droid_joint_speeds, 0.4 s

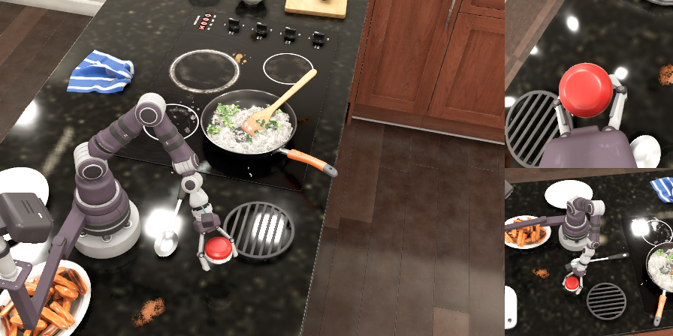R joints -29 42 -23 120 17 -1 -124, 310 -60 75, 45 -44 -78, -70 -72 0, 61. Camera 538 -863 1261, -14 67 -73, 97 23 3

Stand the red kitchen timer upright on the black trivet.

[-0.28, 0.01, 0.16, -0.14, -0.02, -0.06, -0.26, 0.45]
